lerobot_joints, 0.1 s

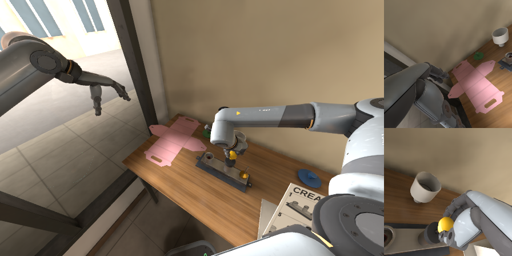R joints 69 79 -80 122 -120 101 -46, 432 -285 1002, -1 -2 -100, 24 -97 2, 30, tips 16 25 123, 26 70 124, 6 72 125, -14 43 56. L joints 62 69 -36 107 91 -74 6, 602 176 1235, 0 0 -100, -71 70 -1, 96, tips 17 13 122, 29 -106 123, 6 -107 125, -18 -107 121. Torso joints 744. Base. Camera 130 -19 1503, 71 -17 -69, -23 -97 0
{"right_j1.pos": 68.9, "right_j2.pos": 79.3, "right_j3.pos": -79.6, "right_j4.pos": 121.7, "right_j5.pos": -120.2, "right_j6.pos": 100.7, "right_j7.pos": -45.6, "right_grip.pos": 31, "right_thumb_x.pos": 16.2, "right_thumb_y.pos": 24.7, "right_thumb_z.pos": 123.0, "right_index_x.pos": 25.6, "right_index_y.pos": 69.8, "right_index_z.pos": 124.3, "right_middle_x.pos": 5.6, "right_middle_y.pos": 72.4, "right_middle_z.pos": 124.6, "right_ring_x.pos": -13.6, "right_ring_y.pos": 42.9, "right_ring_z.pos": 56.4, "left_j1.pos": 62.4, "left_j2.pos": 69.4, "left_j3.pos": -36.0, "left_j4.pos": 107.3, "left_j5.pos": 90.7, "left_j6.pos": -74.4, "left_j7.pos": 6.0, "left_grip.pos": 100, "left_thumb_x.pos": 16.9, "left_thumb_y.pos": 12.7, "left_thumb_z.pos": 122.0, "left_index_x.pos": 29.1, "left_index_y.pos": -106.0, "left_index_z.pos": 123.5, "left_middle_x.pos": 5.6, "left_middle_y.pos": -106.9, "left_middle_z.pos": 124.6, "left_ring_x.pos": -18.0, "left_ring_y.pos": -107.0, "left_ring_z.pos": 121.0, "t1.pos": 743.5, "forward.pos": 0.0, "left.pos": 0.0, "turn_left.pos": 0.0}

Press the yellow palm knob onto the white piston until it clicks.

{"right_j1.pos": 68.8, "right_j2.pos": 79.3, "right_j3.pos": -79.6, "right_j4.pos": 121.7, "right_j5.pos": -120.2, "right_j6.pos": 100.5, "right_j7.pos": -45.6, "right_grip.pos": 13, "right_thumb_x.pos": 16.2, "right_thumb_y.pos": 27.7, "right_thumb_z.pos": 125.0, "right_index_x.pos": 27.6, "right_index_y.pos": 86.8, "right_index_z.pos": 123.3, "right_middle_x.pos": 5.6, "right_middle_y.pos": 74.4, "right_middle_z.pos": 123.6, "right_ring_x.pos": -12.6, "right_ring_y.pos": 39.9, "right_ring_z.pos": 70.4, "left_j1.pos": 62.4, "left_j2.pos": 69.4, "left_j3.pos": -36.0, "left_j4.pos": 107.3, "left_j5.pos": 90.7, "left_j6.pos": -74.4, "left_j7.pos": 6.0, "left_grip.pos": 100, "left_thumb_x.pos": 16.9, "left_thumb_y.pos": 12.7, "left_thumb_z.pos": 122.0, "left_index_x.pos": 29.1, "left_index_y.pos": -106.0, "left_index_z.pos": 123.5, "left_middle_x.pos": 5.6, "left_middle_y.pos": -106.9, "left_middle_z.pos": 124.6, "left_ring_x.pos": -18.0, "left_ring_y.pos": -107.0, "left_ring_z.pos": 121.0, "t1.pos": 743.5, "forward.pos": 0.0, "left.pos": 0.0, "turn_left.pos": 0.0}
